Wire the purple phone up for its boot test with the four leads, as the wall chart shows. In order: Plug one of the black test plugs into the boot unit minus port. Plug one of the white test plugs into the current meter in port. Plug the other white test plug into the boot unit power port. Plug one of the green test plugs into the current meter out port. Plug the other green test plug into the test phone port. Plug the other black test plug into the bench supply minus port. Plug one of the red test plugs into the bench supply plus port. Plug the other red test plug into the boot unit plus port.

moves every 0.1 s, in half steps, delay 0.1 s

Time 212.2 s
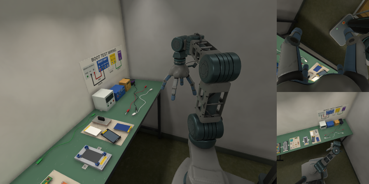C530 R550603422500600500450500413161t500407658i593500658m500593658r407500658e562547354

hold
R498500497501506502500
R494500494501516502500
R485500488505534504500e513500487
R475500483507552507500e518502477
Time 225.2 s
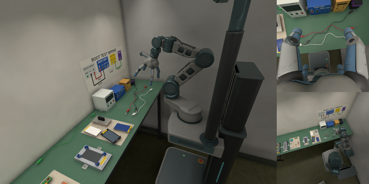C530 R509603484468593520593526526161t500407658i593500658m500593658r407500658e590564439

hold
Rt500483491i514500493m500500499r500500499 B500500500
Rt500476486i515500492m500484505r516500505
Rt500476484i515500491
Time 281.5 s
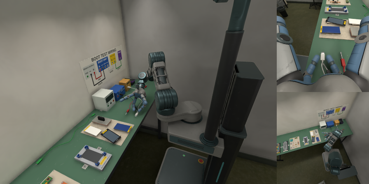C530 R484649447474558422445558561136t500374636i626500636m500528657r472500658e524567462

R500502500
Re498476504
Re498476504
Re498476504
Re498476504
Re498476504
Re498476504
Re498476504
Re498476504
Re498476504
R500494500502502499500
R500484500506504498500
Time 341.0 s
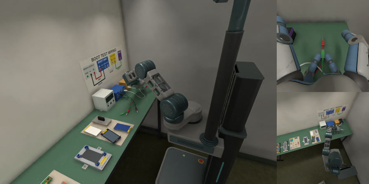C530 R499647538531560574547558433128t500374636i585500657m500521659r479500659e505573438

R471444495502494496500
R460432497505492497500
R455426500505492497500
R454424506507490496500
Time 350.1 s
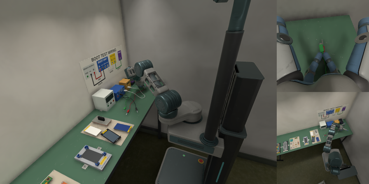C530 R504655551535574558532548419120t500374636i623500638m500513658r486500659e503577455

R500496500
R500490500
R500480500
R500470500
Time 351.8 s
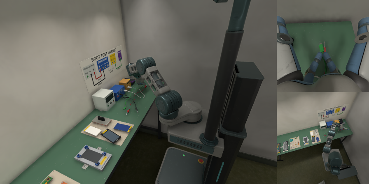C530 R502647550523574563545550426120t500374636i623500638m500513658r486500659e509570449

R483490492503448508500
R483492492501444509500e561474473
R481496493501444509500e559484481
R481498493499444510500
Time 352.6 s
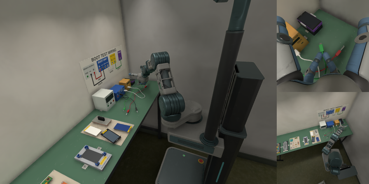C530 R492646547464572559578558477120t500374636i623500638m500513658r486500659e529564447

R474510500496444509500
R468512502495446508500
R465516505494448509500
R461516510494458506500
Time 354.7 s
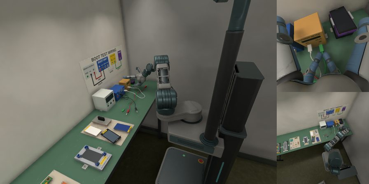C530 R478649549435571528576564515120t500374636i623500639m500513658r486500659e533576471

R496498505
R497500499500500500500
R497504499
hold
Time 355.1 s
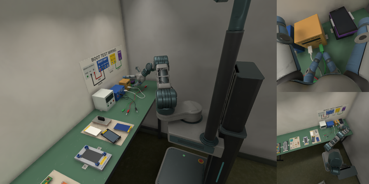C530 R477649549435571527575564514120t500374636i623500639m500513658r486500659e532576471

R498500501
R497498502
hold
R497500502
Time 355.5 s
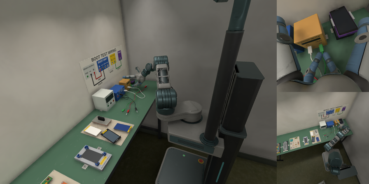C530 R477650549435571527575564514120t500374636i623500639m500513658r486500659e532576471

hold
hold
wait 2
R497500499
hold
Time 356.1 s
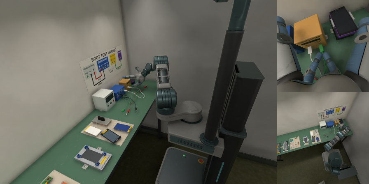C530 R477650549435571527575564514120t500374636i623500639m500513658r486500659e532577472

R496500500
R494500502
hold
hold
hold
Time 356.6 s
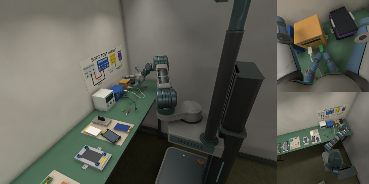C530 R477649549435571527575564514120t500374636i623500639m500513658r486500659e532576472

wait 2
R494500502500492500500
R493500504500484500500
R493500507500480500500
R492500505501478502500
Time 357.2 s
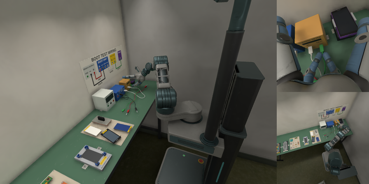C530 R476649550433571522575564518120t500374636i622500639m500513658r486500659e533578476

R490500504501478502500
R489502505501480502500
R486500504500486500500
R484500501
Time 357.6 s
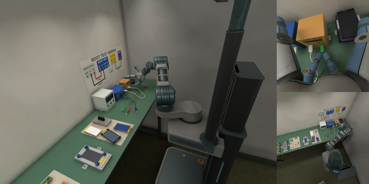C530 R476649550431571514572564528120t500374636i622500639m500513658r486500659e534580481

R481500500
R479502501
R481502503
R483502504
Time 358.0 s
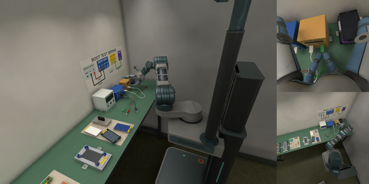C530 R475649550431572511571564529120t500374636i622500639m500513658r485500659e533581483

R483500504
R481500503
R481500503502500503500
hold
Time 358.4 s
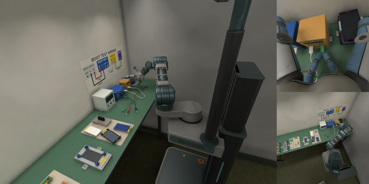C530 R475649551431572511571564529120t500374636i622500639m500513658r485500659e533581483

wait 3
R491500501501500502500
R500500500500500500500
R502500499
R502500499
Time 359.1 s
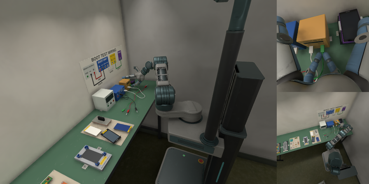C530 R475649550431572512572564529120t500374636i622500639m500513658r485500659e533580483

hold
hold
R502498499m500507500r493500500
hold
R503500501
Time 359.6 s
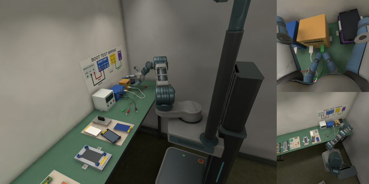C530 R475649550431571512571564529122t500374636i622500639m500515658r483500659e533580483

Rm500506500r493500500
R500500500m500506500
Rm500507500r496500499
hold
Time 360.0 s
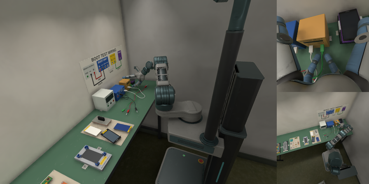C530 R475649550431572512571564529130t500374636i622500639m500522658r476500659e533580483

Rr499500499
Rr499500499
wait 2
R502490496500498500500
R504478488500494500500
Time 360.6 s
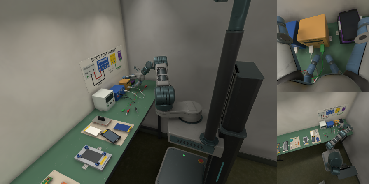C530 R475649550431572512571564529134t500374636i622500639m500526658r474500658e533580483

R505464466503484501500
R504454443507472503500i504500497e511484484
R499456420509458504500e508488483
R490464407510450505500e502484489
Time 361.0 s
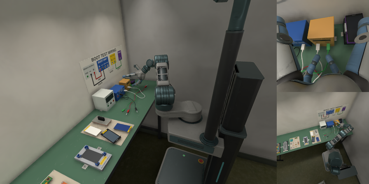C530 R476641541429570504565563541134t500374636i625500637m500526658r474500658e535576479

R484476401509446506500
R481484399507444507500
R475492397505444508500
R473498398506444510500
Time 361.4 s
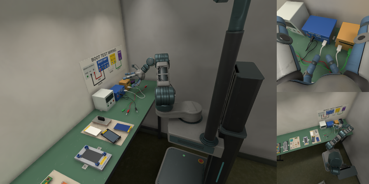C530 R473636520429568482542562566134t500374636i627500635m500526658r474500658e534574478

R470502396505444511500e479450511
R470506396504444510500e474444514
R469512399502444511500e471468511
R468516397502446511500e466492510
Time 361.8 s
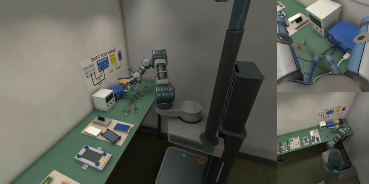C530 R467637499436564457508561579134t500374636i626500636m500526658r474500658e529566479

R467520396500448512500e461496510
R466528398499450510500e457498511
R469534403499452510500e454504513
R473540408499456510500e452512507
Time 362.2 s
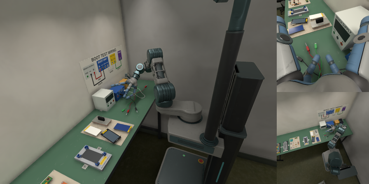C530 R461641479449560439478560577134t500374636i626500636m500526658r474500658e522565480

R482538426499468506500
R487534449498480504500
R493522474499490503500
R496512490
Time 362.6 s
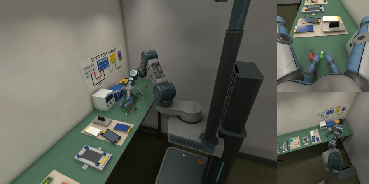C530 R457649462463557427456559568134t500374636i626500636m500526658r474500658e513569481

R501504497
R500502500500500500500
R500500500
hold
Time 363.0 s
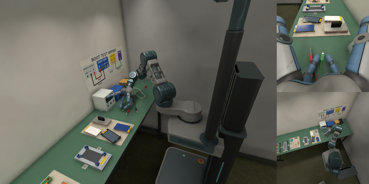C530 R457651462463557427455558568134t500374636i626500636m500526658r474500658e513569481

hold
R500494500503500498500
R499490498508502495500
R500484496520504490500
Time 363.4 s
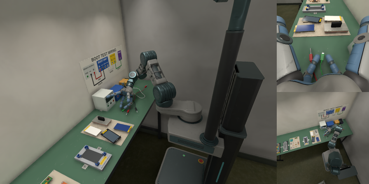C530 R457650462464558427455558568134t500374636i626500636m500526658r474500658e513568480

R500484493526506486500
R499492491533508481500
R497504492535510480500
R498510494530508483500
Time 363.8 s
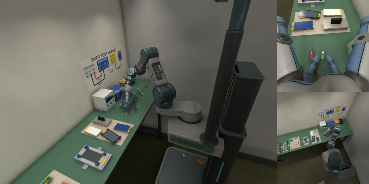C530 R457648461467573440464549579134t500374636i626500636m500526658r474500658e514559466

R500512496523504488500
R500510500514502491500
hold
R500502500502500499500
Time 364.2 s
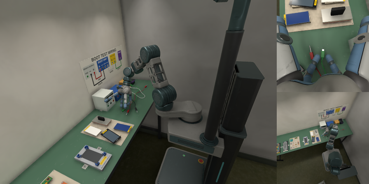C530 R457651460472585454471538588134t500374636i626500636m500526658r474500658e514555453

hold
hold
hold
hold
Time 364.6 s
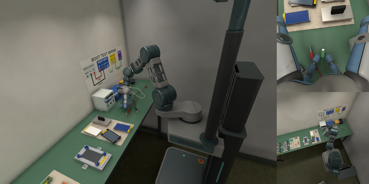C530 R457651460473585455471538588134t500374636i626500636m500526658r474500658e514555453

R500506500
R500514500
R500524500
R500528500
R500522500500502500500
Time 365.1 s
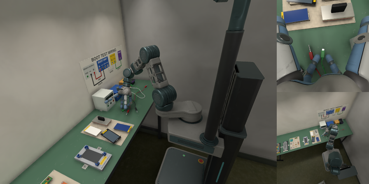C530 R457654460472585455471538588134t500374636i626500636m500526658r474500658e513556454

R500512500
hold
hold
Rm500502500r498500500
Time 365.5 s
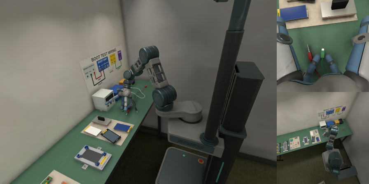C530 R457656461472585455472537588133t500374636i626500636m500525657r474500657e512556454

Rm500503501r498500501
Rm500504501r497500501
Rm500505502r496500502
hold
hold
R500500500
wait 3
Rm500494501r506500501
hold
hold
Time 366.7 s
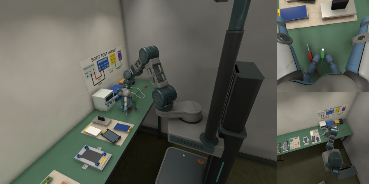C530 R457656461472585455472537588133t500374636i626500636m500526658r474500658e512556454

Rm500496500r504500500
hold
Rm500497500r503500500
Rm500497500r503500500
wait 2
